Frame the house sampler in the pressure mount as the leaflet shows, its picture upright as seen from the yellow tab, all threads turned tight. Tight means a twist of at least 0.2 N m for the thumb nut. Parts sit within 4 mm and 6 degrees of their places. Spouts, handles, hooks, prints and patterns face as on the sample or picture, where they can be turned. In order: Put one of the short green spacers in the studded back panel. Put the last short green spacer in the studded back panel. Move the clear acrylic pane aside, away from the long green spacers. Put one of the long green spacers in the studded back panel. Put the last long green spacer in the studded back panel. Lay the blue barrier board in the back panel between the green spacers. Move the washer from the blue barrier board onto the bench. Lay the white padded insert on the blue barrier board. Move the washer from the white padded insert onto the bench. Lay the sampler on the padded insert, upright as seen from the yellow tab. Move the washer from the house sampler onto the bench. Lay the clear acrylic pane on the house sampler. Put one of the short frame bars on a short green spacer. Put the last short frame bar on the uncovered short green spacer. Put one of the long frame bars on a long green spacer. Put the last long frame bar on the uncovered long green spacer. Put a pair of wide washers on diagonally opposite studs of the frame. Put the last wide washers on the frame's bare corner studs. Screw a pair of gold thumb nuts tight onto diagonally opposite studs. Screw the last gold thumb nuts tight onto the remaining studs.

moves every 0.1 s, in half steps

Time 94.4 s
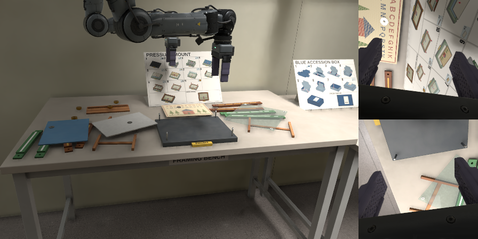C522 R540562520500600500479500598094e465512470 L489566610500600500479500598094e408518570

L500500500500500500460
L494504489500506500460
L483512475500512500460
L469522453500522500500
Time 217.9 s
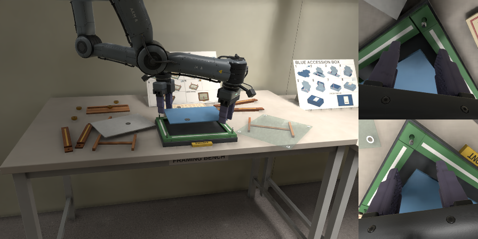C522 R548602507493600505445500416048e479536473 L487603534506600496554500584049e399541569

R492538510503498506500 L511522496
R491544506 L513530494498500498500
R491546506 L513532494
R491538506503498504500 L511524494499500496500
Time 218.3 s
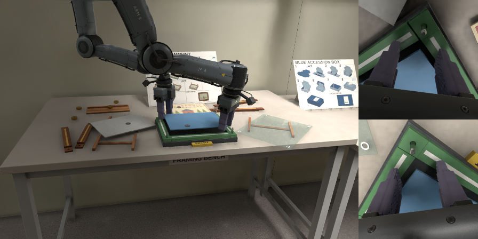C522 R548610508492600505445500416048e482535467 L487611534504600496554501584049e401541568

R491524506 L511512494
R489512506501498504500 L511504496
hold
hold
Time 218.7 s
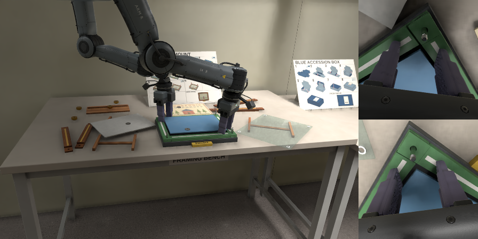C522 R548613508492599505446500416048e483535465 L487613534504600496553501584049e401541568

R494506503501498504510 L508494497499500496510
R498506500501498504503 L504494499499500496503
R500506500 L502496500
R502506500500500502511 L498498502499500496509
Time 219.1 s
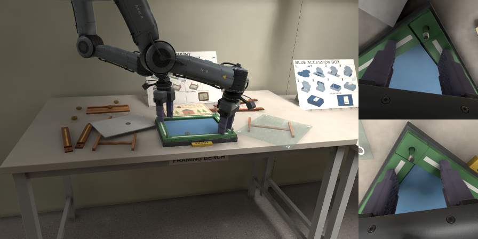C522 R548613507490599506447500415057e484534466 L487612534506600496553500585059e401541568

R505504503 L495498505500500498500
R506504499 L495498505
L498498500
hold
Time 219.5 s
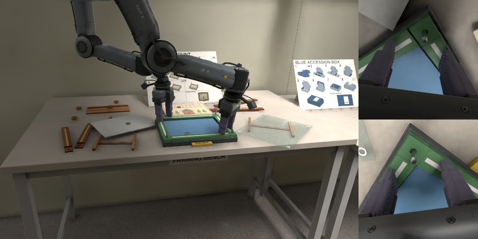C522 R549613507490599506447500415060e485534466 L486612534506600496553500585061e399541569

hold
hold
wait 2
R500500500 L500496500
R500488500e500484500 L500484500e500484498
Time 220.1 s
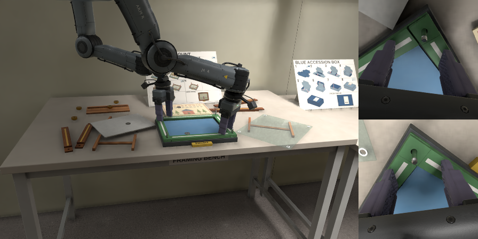C522 R549613507490599506447500415061e485534466 L486611535506600496553500585061e399541569

R500470500e502466500 L500468500e500466498
R500456500e500458500 L502456500e500458498
R500448500e497460505 L500450500e498460500
R500452500e497460505 L500452500e498460500
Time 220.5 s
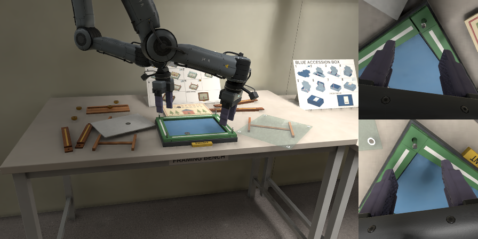C522 R549602507490599506446500416061e485526467 L486601534507600496553500585061e399533569

R500462500e500460500 L500460500e500460500
R500464500e502460498 L500464500e502460500
R500460500e500460500 L500460500e500460500
R500460500e500460500 L500460500e500460500
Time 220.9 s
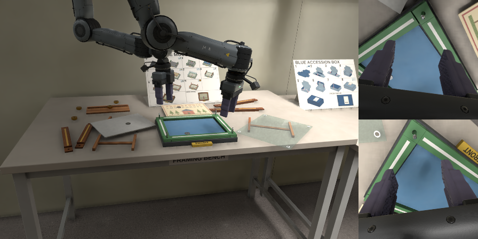C522 R549593507490599506446499416061e485517467 L486592535507600496553500585061e399524569

R498470500e501460496 L500470500e502460500
R500484500e503470493 L500486500e502470500
R500496498
hold
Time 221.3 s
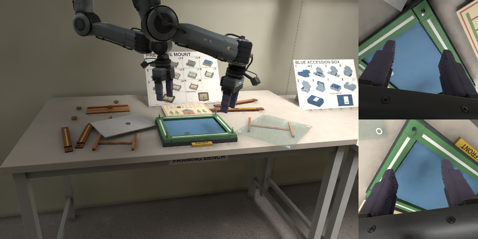C522 R549590507490599506446499416061e485511466 L486589535506600496553500585061e399518569

hold
hold
R484504499500510498481
R461510497498524498500
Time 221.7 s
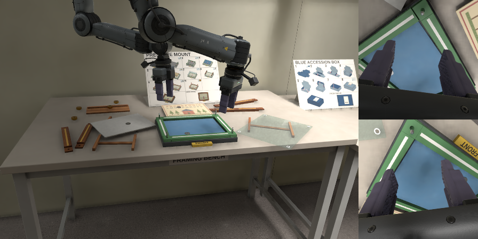C522 R546591507491599506442499419061e483512465 L486589535507600496553500585061e399518569

R434516494496536499500
R420518494495546495500
R411522492493552495500
R409524490493554495500
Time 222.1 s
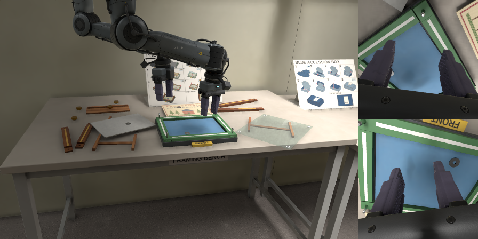C522 R528595505496600504416498445042e464517460 L486589534506600496553500585061e399518569

R413522492493552495500
R415520491495548495500
R436516494495538497500
R457510496498526498500
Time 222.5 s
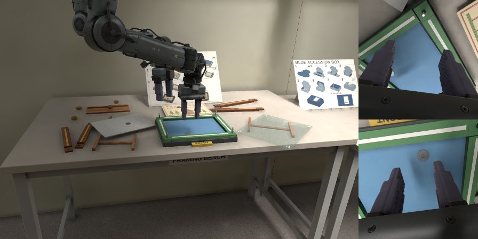C522 R512599503499600500403500475042e449517449 L486589534506600496553500585061e399518569

R482504499
R494502499500502500500
hold
R500500500
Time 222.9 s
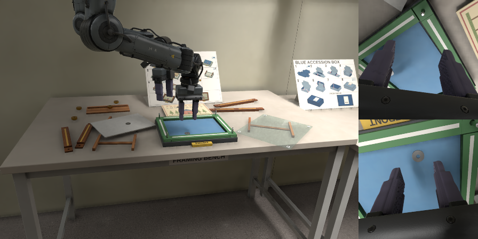C522 R510600503500600500402500478042e447516447 L486589535506600496553500585061e399518569

R500502500
R502514500
R502528500
R502544500
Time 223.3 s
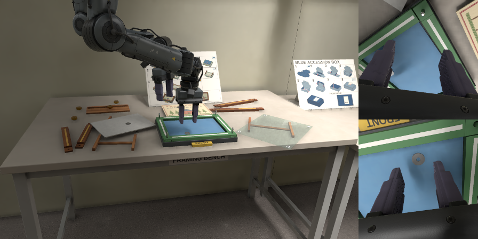C522 R510604503500600500402500478042e449516447 L486589534506600496553500585061e399518569

R500552500
R500548500
R500538502
R500526500
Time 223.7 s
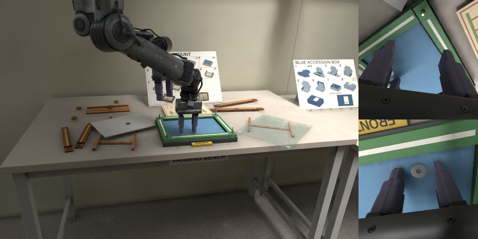C522 R510614504500600500402500478042e455517448 L486589535506600496553500585061e399518569

R500516500
R502508500
hold
R500504500500500500479
hold
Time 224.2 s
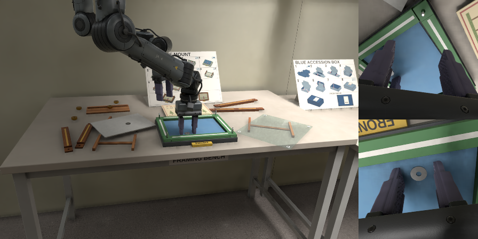C522 R510615503500600500402500478042e455517448 L486589534506600496553500585061e399518569

hold
hold
hold
hold
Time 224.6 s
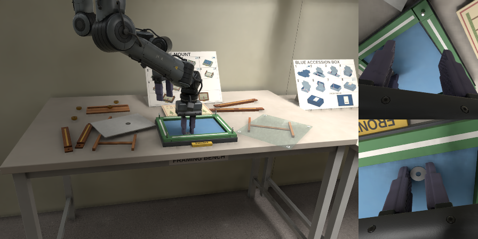C522 R511615504500600500402500478022e456517448 L486589534506600496553500585061e399518569

R500504498500500500478
hold
hold
hold
R498488498 L494500503
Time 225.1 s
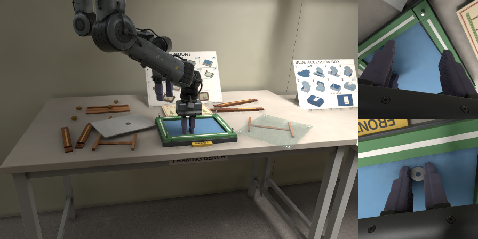C522 R511615503500600500402500478019e456517448 L486589535507600496553500585061e399518569

R498468498500502500500 L487500508500500502500
R490444500500506500500 L478500514
R478430500500514500500 L473500517502500502500
R447444498500530500500 L462502523503500504500
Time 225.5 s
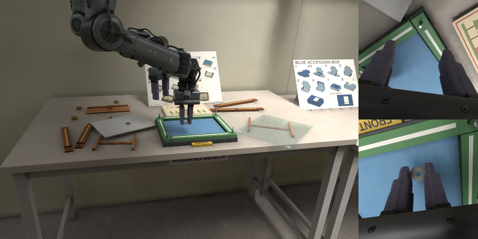C522 R507603503500600500401500487019e448516446 L481589538505600497553500584061e395518571

R420468494500546500500 L458500526503500506500
R403486493500554502500 L456500526503500506500
R405496491500558502500 L460502526503500504500
R407500493500556500500 L466502523503500504500
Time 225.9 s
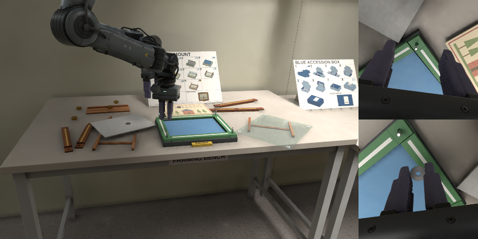C522 R486600501500600501404500529019e433512438 L471589544501600499554500584061e388518574

R411502494498552500500 L471500518
R432500494498540500500e469482475 L480500512502500502500
R455500498500526500500e477488488 L487500508
R477500498500514500500 L495500505
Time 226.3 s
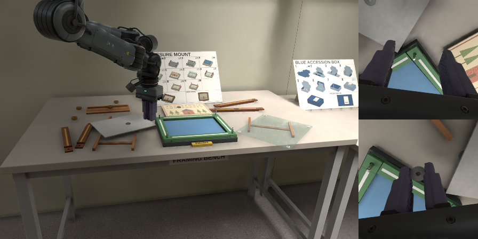C522 R473600500500600500415500553019e427508432 L467589546500600500553500584061e384517577

hold
R500500500
hold
R500504500
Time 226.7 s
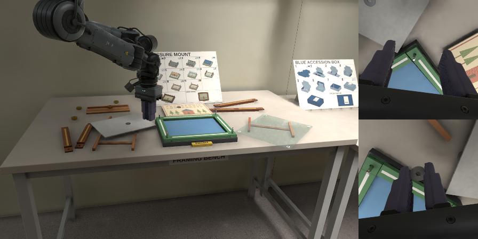C522 R472600500500600500416500554019e426508432 L467589546500600500554500584061e384517577

R500520500
R500538502
R500560502
R500574500
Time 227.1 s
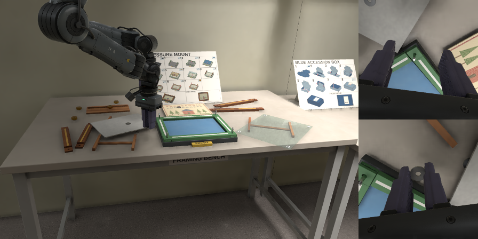C522 R473610500500600500416500554019e427510435 L467589546500600500554500584061e384517577

R500566500
R500552500
R500534500
R500520500
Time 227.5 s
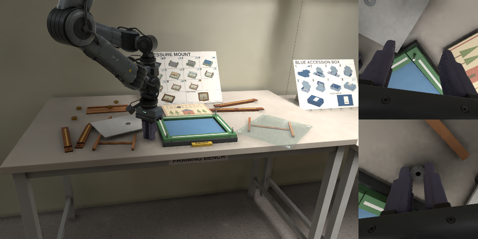C522 R473621500500600500416500554019e430512441 L467589546500600500554500584061e384517577

R500510500
hold
hold
R500502500500500500512
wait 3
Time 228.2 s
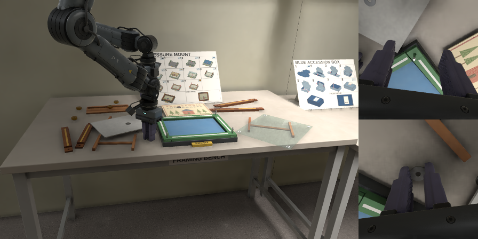C522 R473621500500600500416500554019e430512441 L467589546500600500554500584061e384517577

hold
hold
hold
hold
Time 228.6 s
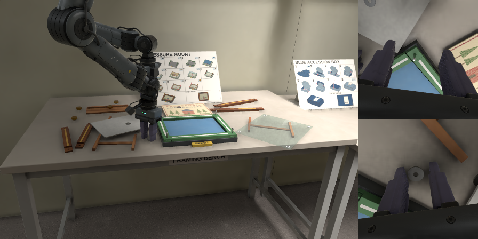C522 R472621501500600500416500554030e430512441 L467589546500600500554500584061e384517577

R506482497 L493496507
R506460497 L485494517500502500500
R498432502500498500500 L471490530
R500412510500492500528 L461486540500504500500
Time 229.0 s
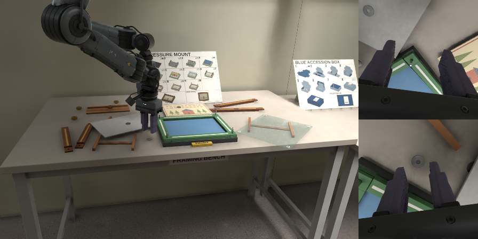C522 R473610501500600500415500553031e428511437 L463587551500600500555500584061e379516578

R505410530500470500500 L456484547500506500500
R511418549500450500500 L453484551500504500500
R515436562500438500500 L453484551500504500500
R515454568500432500500 L451484552500506502500
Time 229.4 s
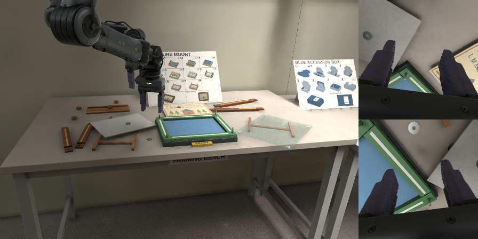C522 R475594512500600500401500516059e436511433 L452584562500600500558500581061e366513578

R517460570500430500500 L451484552500506502500
R515460572500430502500 L451484552500504500500
R515462570500430502500 L452482549500504500500
R515462568500430500500 L452482549500506500500
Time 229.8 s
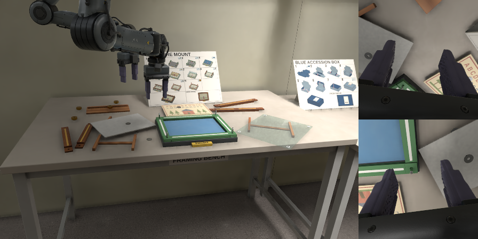C522 R478585528500600500408500462059e443515444 L441580574500600499561500579061e353507572

R517462568500432500500 L458484546
R514464565500436500500 L461488542502504500500
R511472551500448500500 L471490532
R507482535500464500500 L479494520
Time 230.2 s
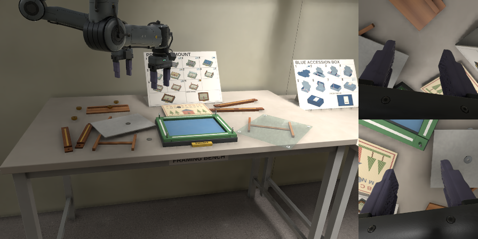C522 R481578541500600500433500426059e447518457 L433577582500600500563500577061e347503562

R503490516500482500500 L491498508
hold
R500500500 L500500500
hold
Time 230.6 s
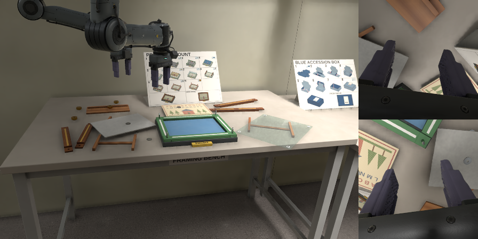C522 R481577542500600500437500422059e447518460 L432577582500600500563500577061e347502560

hold
hold
B496499495
B485496483
B470492467
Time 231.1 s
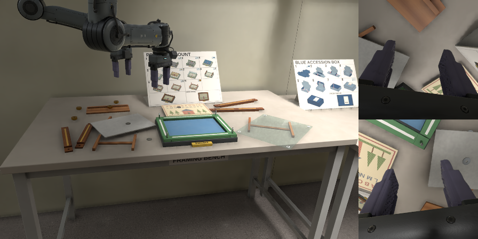C522 R480577539500600500435500424059e444518457 L432577581500600500565499576061e346502560

R495502495 B457488453
B450487445
B449487444
B455488450
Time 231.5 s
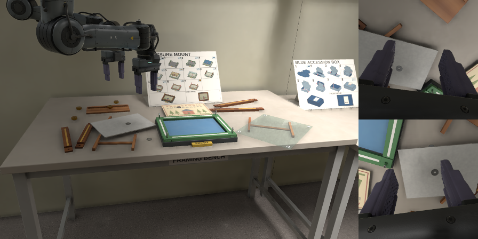C522 R469577517500600500425500434059e418518440 L427577565500600500575500566061e338502556

B466491462
B481495478
hold
hold
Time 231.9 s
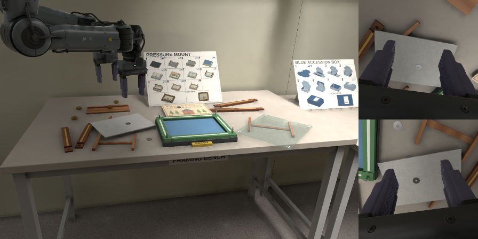C522 R458577503500600500419500442059e405518432 L421577554500600500581500559061e333502556

hold
hold
hold
hold
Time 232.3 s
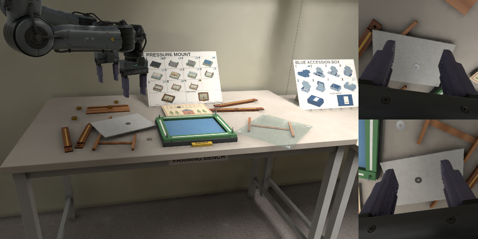C522 R459577503500600500419500441059e405518433 L422577555500600500581500559061e334502555

hold
R500508500e500508500 L500508500e500508500
R500522500e500522500 L500522500e500522500
R500536500e500536500 L500536500e500536500
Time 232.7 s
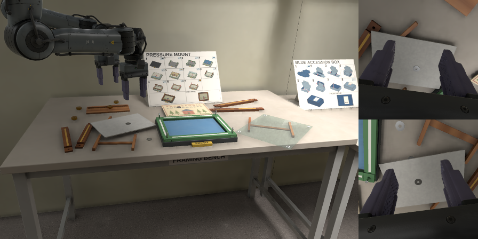C522 R459581503500600500419500441059e405520433 L422580555500600500581500559061e334504556

R500548500e502542498 L500546500e501542504
R500552500e506542497 L500552500e503544506
R500544500e502540500 L500544500e500542502
R500538500e500540500 L500538500e500540498
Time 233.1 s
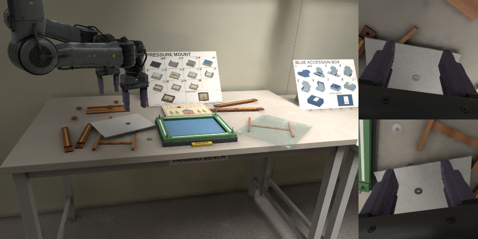C522 R459591503500600500419500441059e406529432 L422591555500600500581500559061e334514556

R500540500e500540500 L500540498e500540498
R500540500e500540500 L500542500e500540500
R500536500e498540500 L500536500e500540498
R498524500e492538503 L500524500e497536492
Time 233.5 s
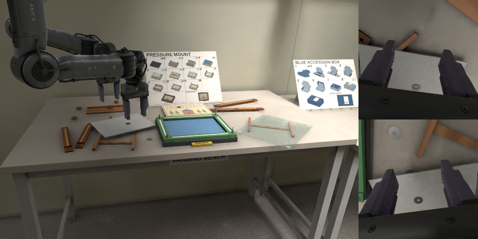C522 R459600503500600500419500441059e406538432 L422599555500600500581500559061e334523556

R498510500 L500510500
hold
hold
R502502500
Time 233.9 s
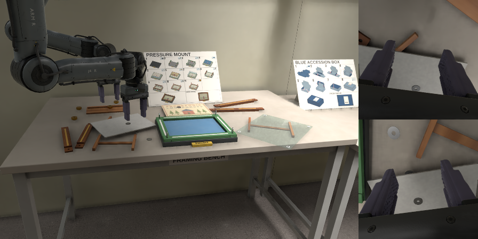C522 R459600503500600500419500441059e405541433 L422600555500600500581500559061e334525555

hold
R500504500 L502504500
R497518507502500502500 L507518495498500498500
R494534511507500505500 L512534488493500495500
R491552516509500506500 L515552481490500492500
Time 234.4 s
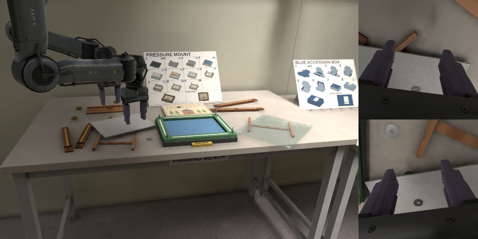C522 R459603504499600502419500441059e405541433 L423603554501600499581500559061e335526553

R489564518510502508500 L516564479488500492500
R494560513507502505500 L512560488
R499548504504500501500 L507548495498500498500
R498534500 L502534498
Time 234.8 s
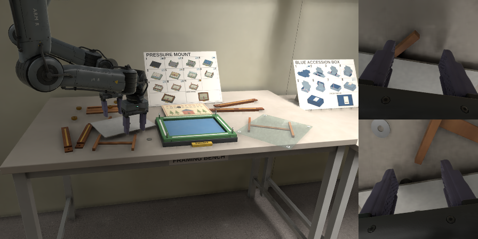C522 R457616507494600507419500442059e408541434 L426616551505600492581500559061e339529551

R496518503 L502520498
R495506507 L503508495
R496502509 L504506491
R493500507 L506506487
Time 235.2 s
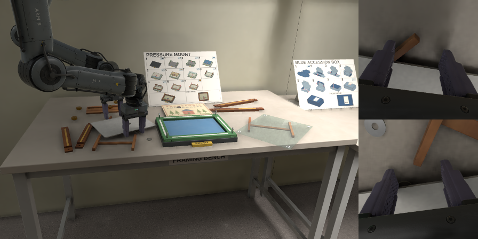C522 R456619509494600508419500442059e410541434 L427619550505600492581501559061e341529552

R495500507 L502506491
R495500507
R495498507 L505506495
hold
hold
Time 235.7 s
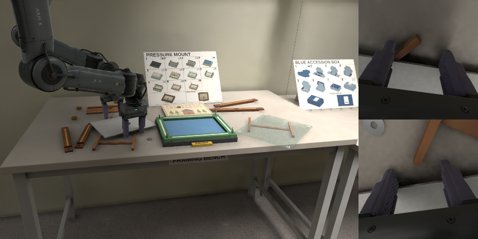C522 R456620509495600507419500442059e410541434 L427619549504600492581501558061e341530552

R495480507 L505488495
R497460507 L505468495
R497446507 L507448495
R503442506 L513438494
